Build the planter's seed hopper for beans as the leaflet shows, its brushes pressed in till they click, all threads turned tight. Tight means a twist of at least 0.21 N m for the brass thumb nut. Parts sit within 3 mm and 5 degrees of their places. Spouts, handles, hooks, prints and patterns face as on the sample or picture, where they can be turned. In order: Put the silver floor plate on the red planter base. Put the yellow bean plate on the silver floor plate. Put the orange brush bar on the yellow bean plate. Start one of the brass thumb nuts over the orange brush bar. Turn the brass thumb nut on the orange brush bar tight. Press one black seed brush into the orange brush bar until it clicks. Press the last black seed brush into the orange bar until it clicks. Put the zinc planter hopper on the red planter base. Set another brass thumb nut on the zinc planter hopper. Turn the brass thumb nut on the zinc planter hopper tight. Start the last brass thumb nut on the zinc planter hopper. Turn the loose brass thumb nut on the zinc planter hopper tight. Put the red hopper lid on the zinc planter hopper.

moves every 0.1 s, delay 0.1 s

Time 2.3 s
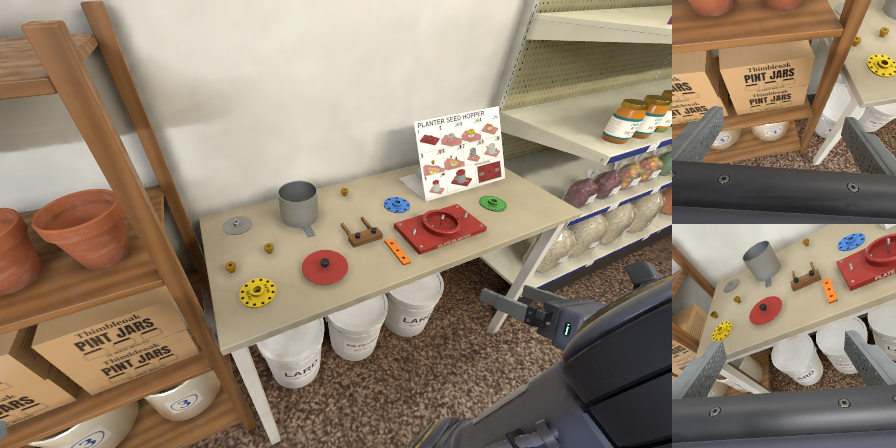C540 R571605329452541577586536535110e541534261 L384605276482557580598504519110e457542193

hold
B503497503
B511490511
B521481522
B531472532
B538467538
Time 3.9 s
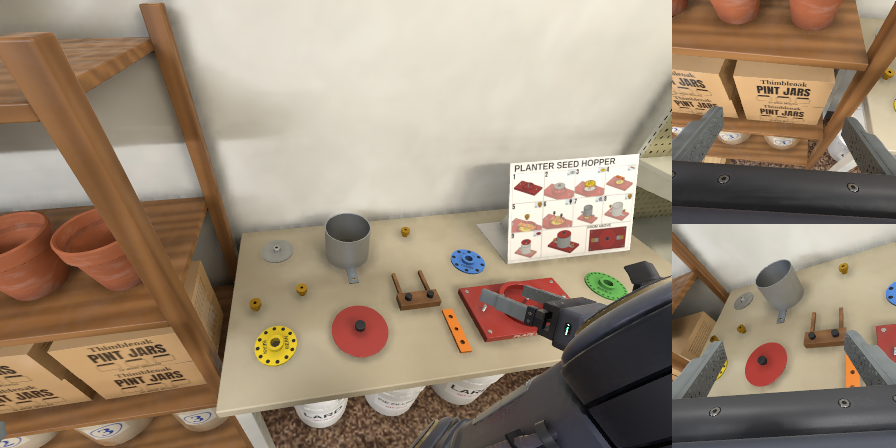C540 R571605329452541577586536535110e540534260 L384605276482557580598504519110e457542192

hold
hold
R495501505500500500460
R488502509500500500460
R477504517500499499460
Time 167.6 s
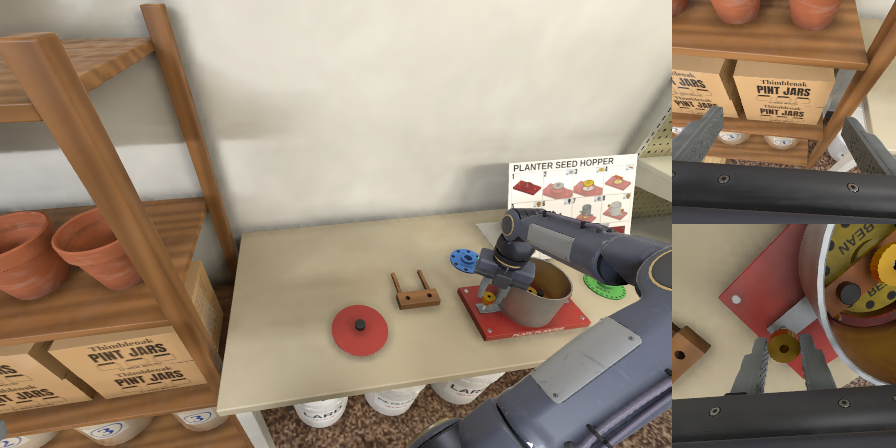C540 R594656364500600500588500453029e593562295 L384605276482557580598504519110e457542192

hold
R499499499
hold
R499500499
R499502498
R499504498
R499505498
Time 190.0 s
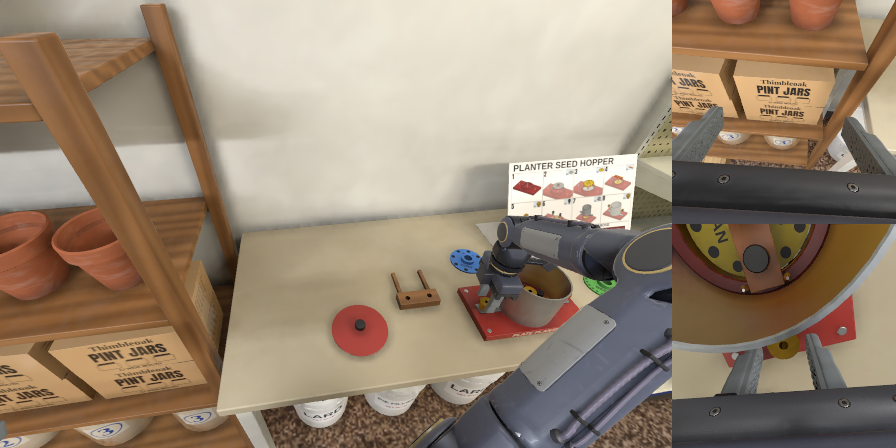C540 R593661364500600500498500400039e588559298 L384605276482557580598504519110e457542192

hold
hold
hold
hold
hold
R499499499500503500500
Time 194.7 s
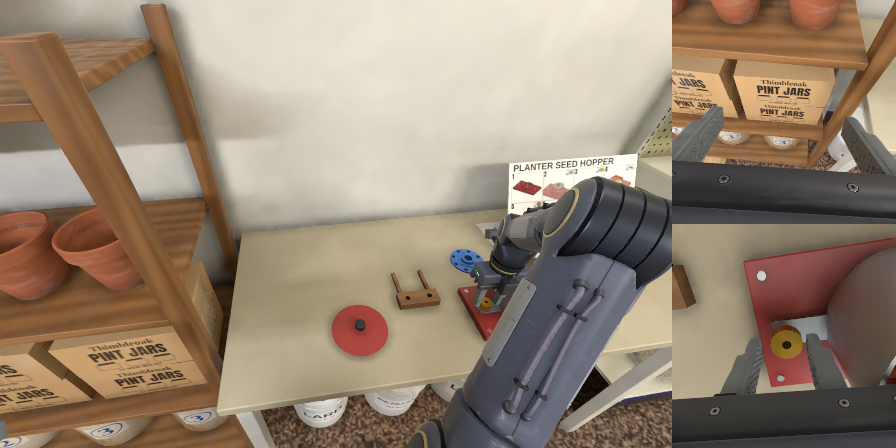C540 R593660364500600500599500512040e569552308 L384605276482557580598504519110e457542192

R499496499500483500500
R499496499500482500500
R499495499500484500500
R497487499500488501500
R492479498501492501500
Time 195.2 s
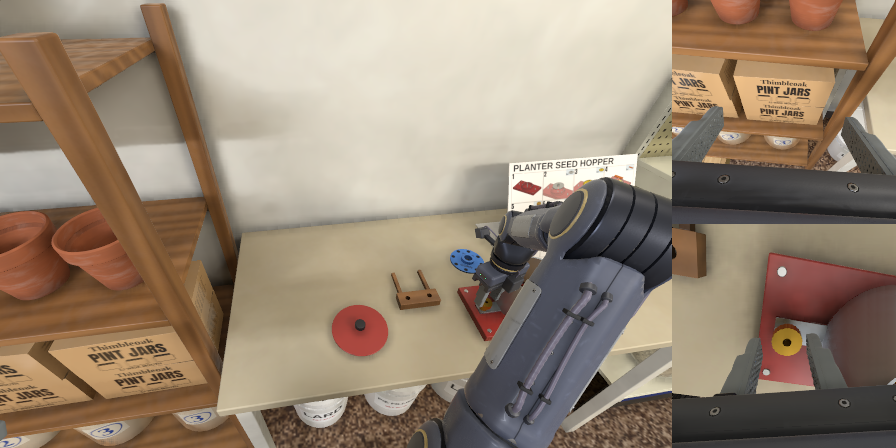C540 R593658364500600500591500541040e570551306 L384605276482557580598504519110e457542192

R479472497504495502500
R464469495507495503510
R454473494508495504500
R449480493509495505500
R447486493509494506500
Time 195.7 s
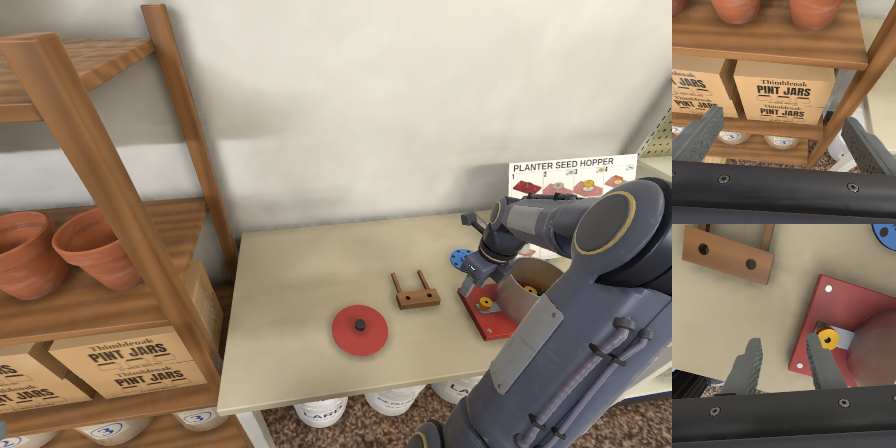C540 R576644362495599510586500551040e566544293 L384605276482557580598504519110e457542193

R447490492509494506500
R446494493508494506500
R447497493508495507500
R446500492508495507500
R447503492508494507500
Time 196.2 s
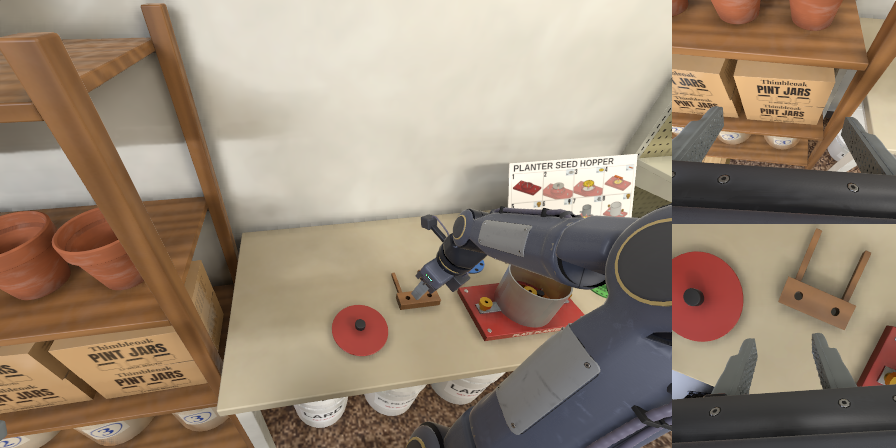C540 R547640358482595525580500560050e563539280 L384605276482557580598504519110e458542193

R447507493508494507500
R447511493508494507500
R451517493507495507500
R457522494507495506500
R469526495505496504500
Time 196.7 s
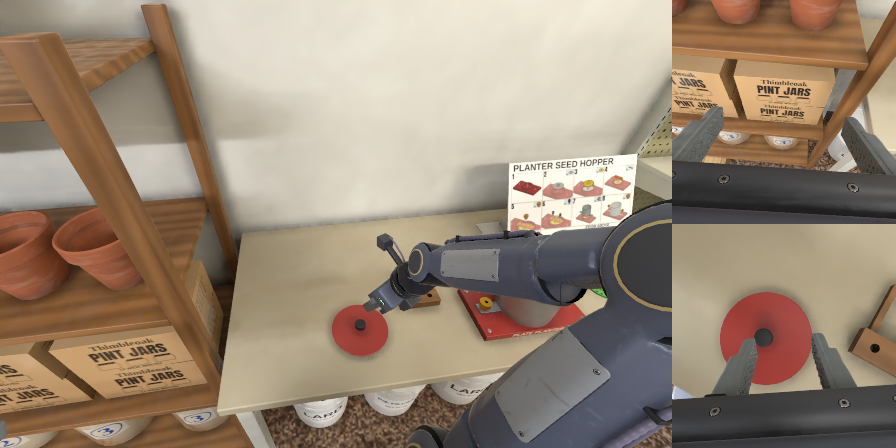C540 R519647354467588535574500568050e563539282 L384605276482557580598504519110e458542193

R483525497502498503500
R492520498
R498513499
R500506499
hold
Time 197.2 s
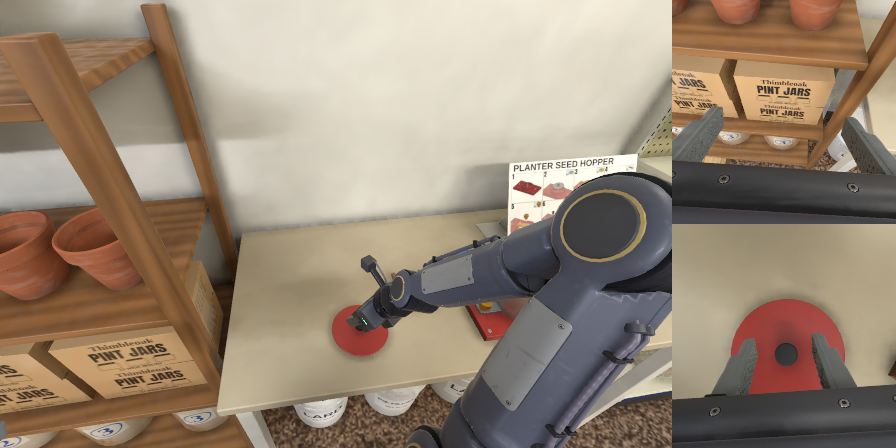C540 R512657353463585537572501570050e562543296 L384605276482557580598504519110e458542192

hold
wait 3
R501500501
hold
hold
hold
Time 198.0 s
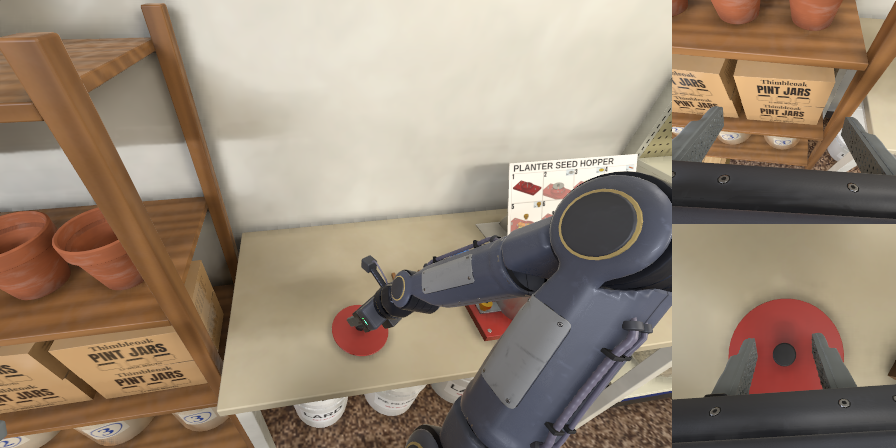C540 R513658353463585537572501570050e563543296 L384605276482557580598504519110e458542192

R500504498
R500509498
R500516498
R501520499
R501517499
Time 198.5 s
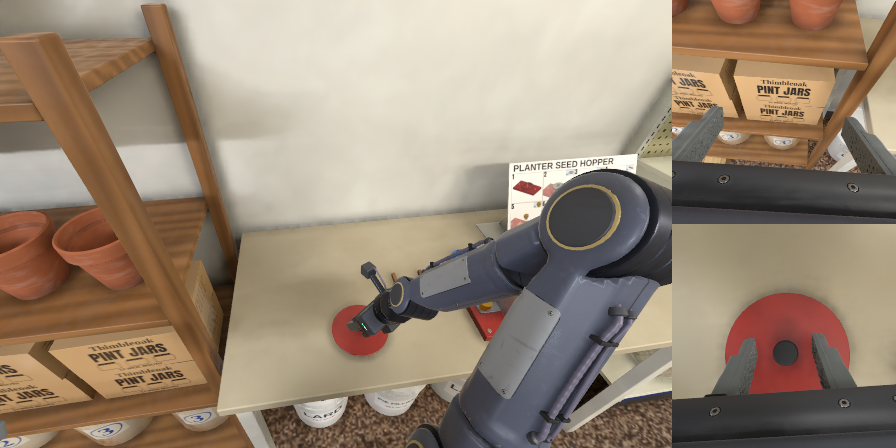C540 R513662353463585537572501570050e563545301 L384605276482557580598504519110e458542193

R500511499
R500504499501500500500
R500501499
hold
R500500499500500500460
R500500499500500500460
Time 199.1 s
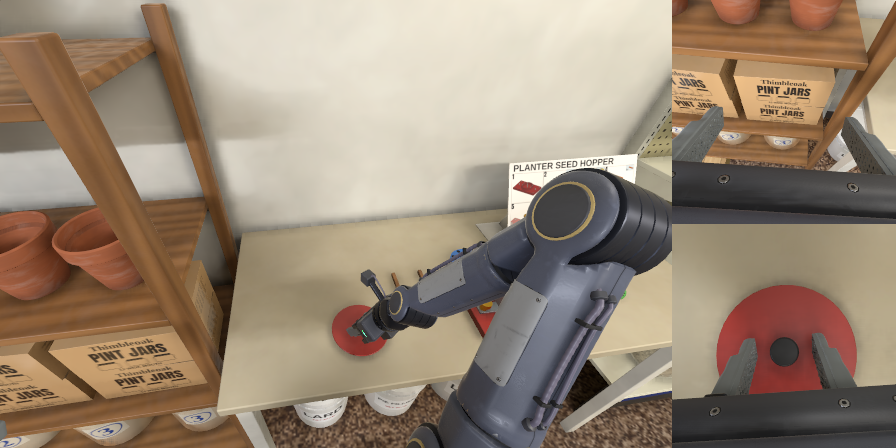C540 R513667352463585538572500570050e564549307 L384605276482557580598504519110e458542193

R500499500500500500460
R500499500
R500499500500500500462
hold
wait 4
R500493499
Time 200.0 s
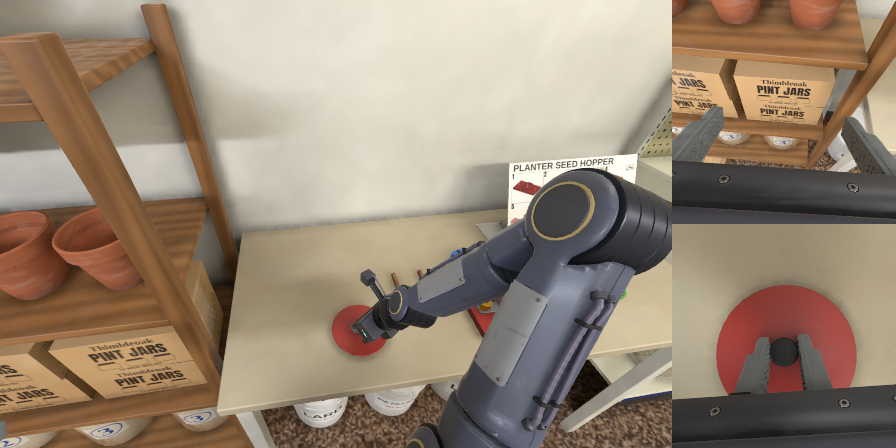C540 R513667352463585538572500570024e564549307 L384605276482557580598504519110e458542192

R501485499
R507473500500502500500
R515463502500504500500
R527459504500508500500
R536462506500511500500
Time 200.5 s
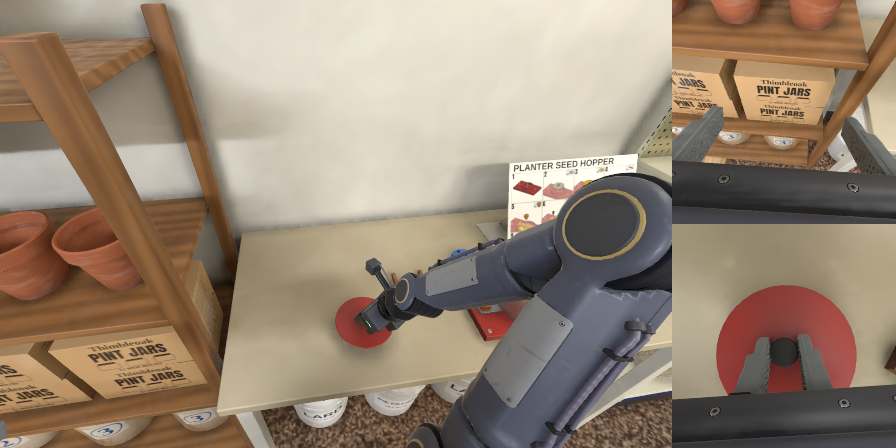C540 R516656353464585538574500568024e564543293 L384605276482557580598504519110e458542192

R543465508500513500500
R547469509500514500500e488492464
R548474508500513500500
R550477508500513499500
R551478509501513499500
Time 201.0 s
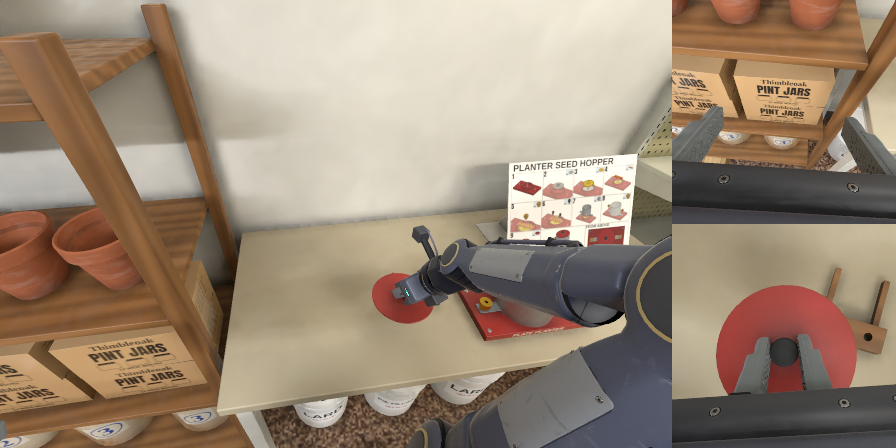C540 R539639357474585545587501549024e559537272 L384605276482557580598504519110e458542193

R551480508500514500500
R553482508500514500500
R552484508500513500500
R554486508500513500500
R555488508500514499500
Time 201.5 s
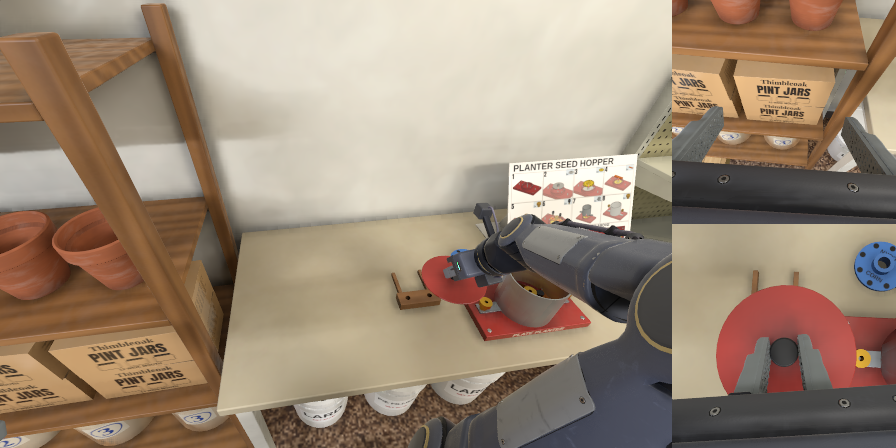C540 R567628362486585550597501525024e557536269 L384605276482557580598504519110e457542193

R555490508500514499500
R555491508500513499500
R554494507501513500500
R554498507501513500500
R554503507500513499500
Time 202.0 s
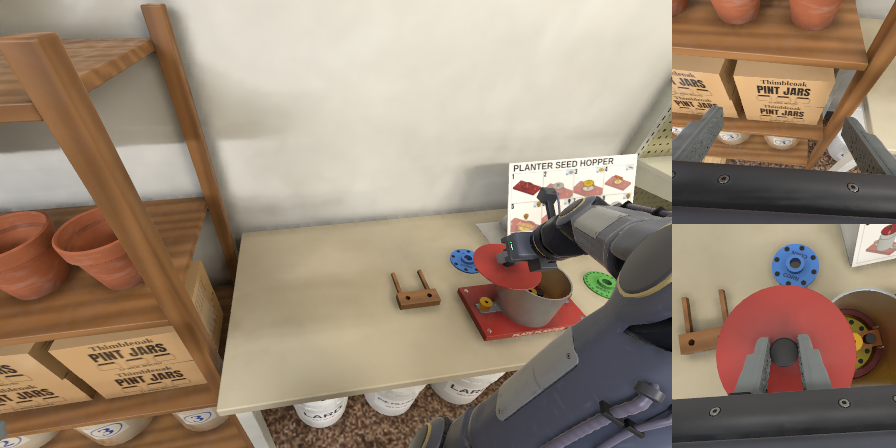C540 R597623367499585552600501500024e560538277 L384605276482557580598504519110e457542193

R550509507500511499500
R537516505500508500500
R523520503500504500500
R510517501
R503512499
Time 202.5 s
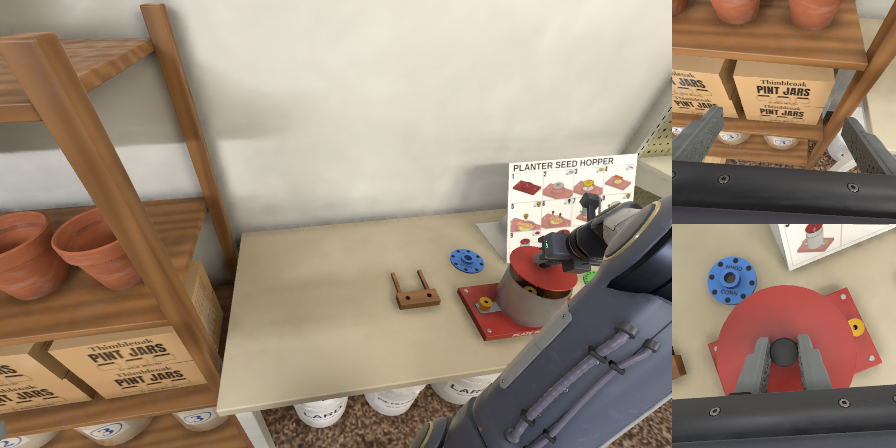C540 R620630370508586551599501483024e569543288 L384605276482557580598504519110e457542192

R499506498
hold
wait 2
R499499500
hold
R498499500
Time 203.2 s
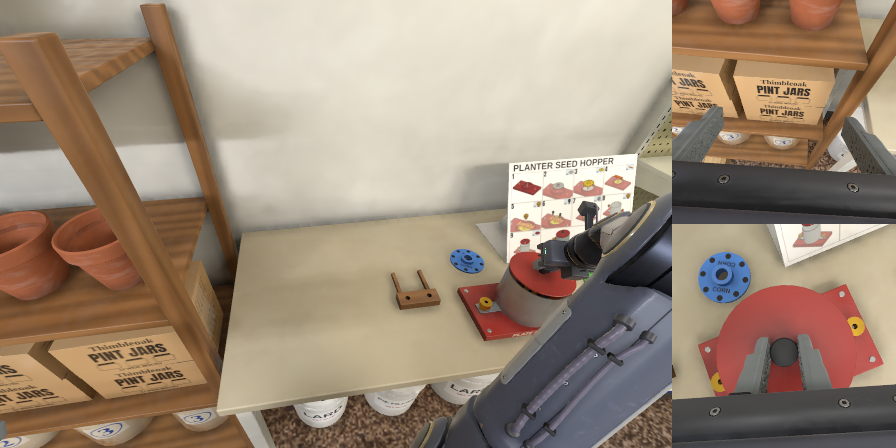C540 R621634370508585551599500483024e570544290 L384605276482557580598504519110e457542192

hold
hold
hold
R500500498
R501502497
R500503498
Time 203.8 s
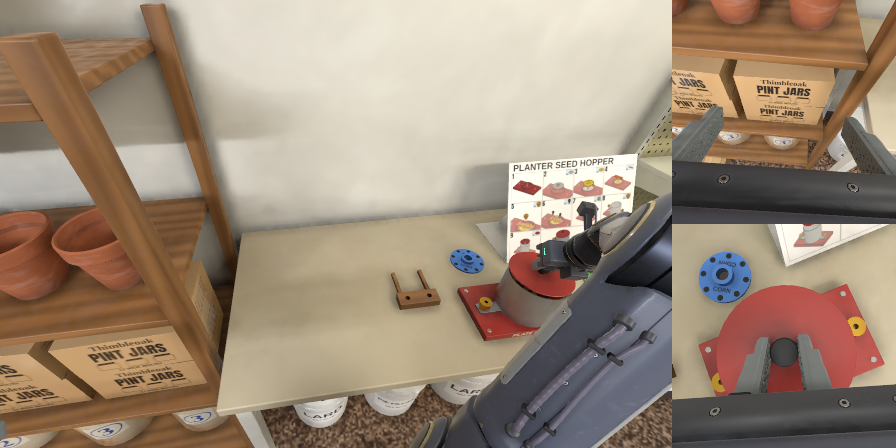C540 R621634370508585551599500483024e570544290 L384605276482557580598504519110e457542192

R500504499
R499504499
R499504499
hold
hold
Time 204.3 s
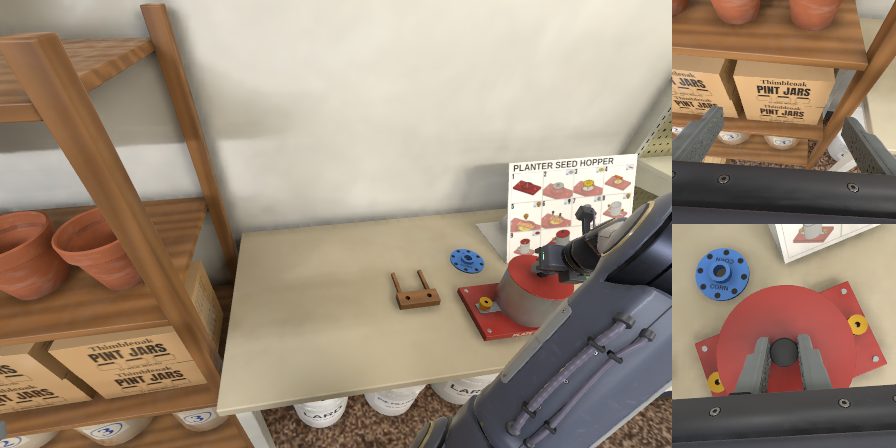C540 R621636370508585551599500483024e571545291 L384605276482557580598504519110e457542192

R500501499500500500519
hold
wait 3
R499499500
R499498500
R499494500
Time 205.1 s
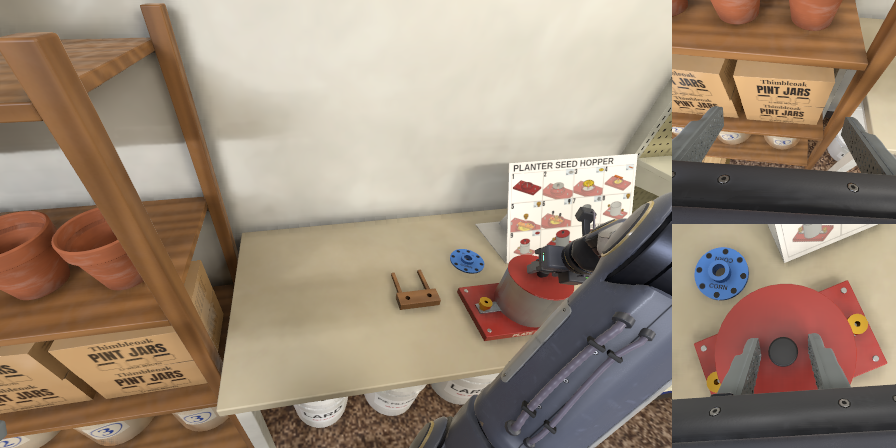C540 R621637369508585551599500483043e571545291 L384605276482557580598504519110e457542193

R500488499
R500479498
R501470495500500500516
R503464486
R506464476
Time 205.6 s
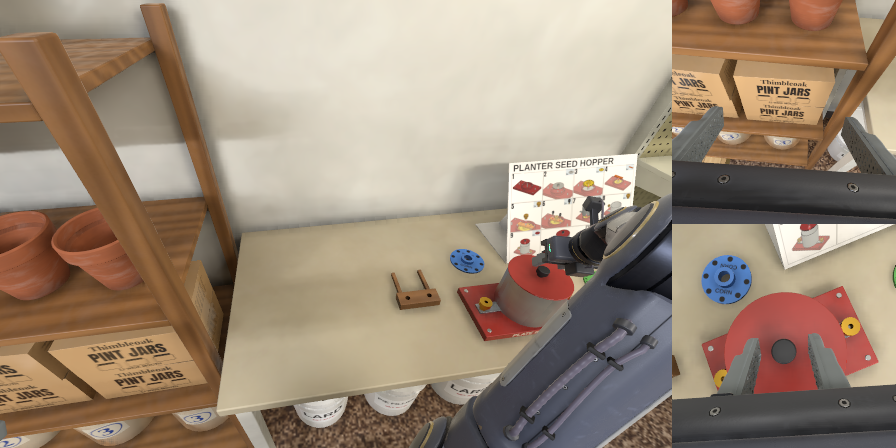C540 R621628369509585551599500483043e568543288 L384605276482557580598504519110e457542192

R509470467
R510478464
R509486469500500500500
R507492476
R505496483
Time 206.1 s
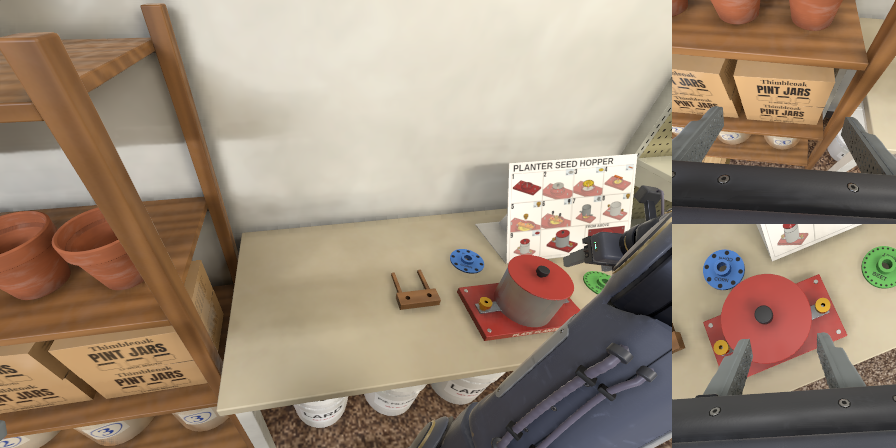C540 R626614353509585552599500483059e561539279 L384605276482557580598504519110e457542193

R503497488
R501498494
hold
hold
hold
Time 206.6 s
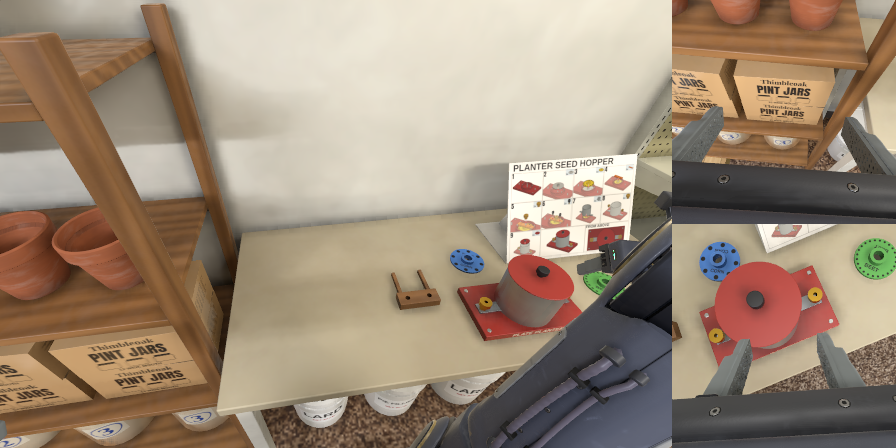C540 R628613348509585552599500483059e560538277 L384605276482557580598504519110e457542193

hold
hold
hold
hold
hold
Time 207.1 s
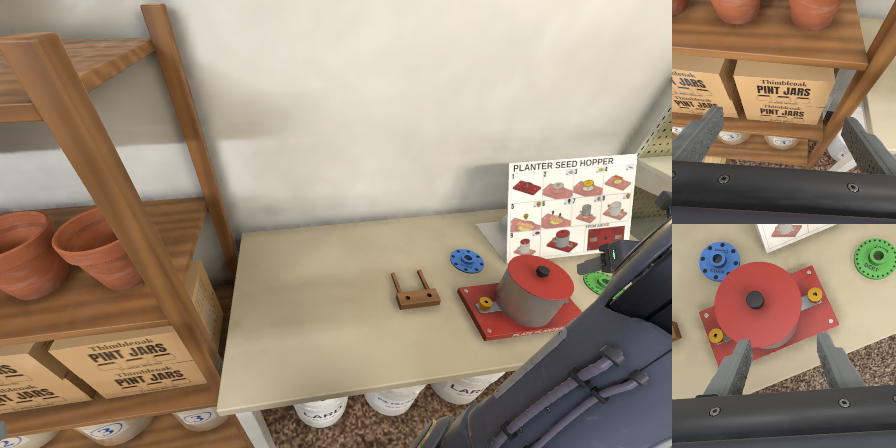C540 R628613348509585551599500483059e560538277 L384605276482557580598504519110e457542193

hold
hold
hold
hold
hold
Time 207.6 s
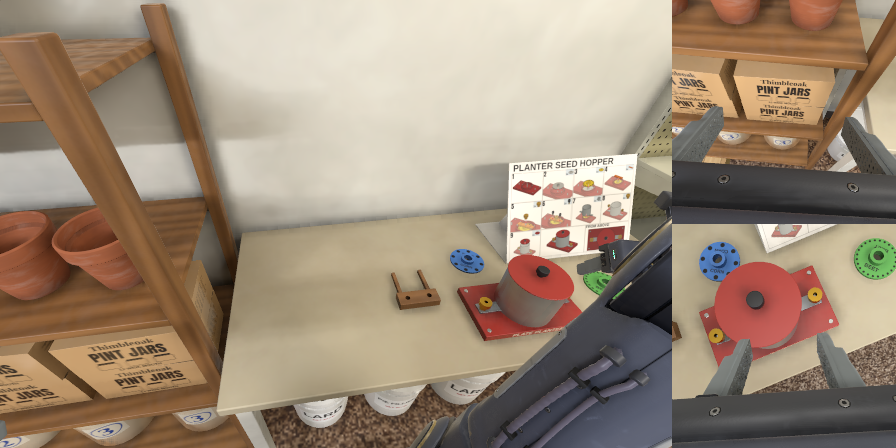C540 R628613348509585551599500483059e560538277 L384605276482557580598504519110e457542193

done
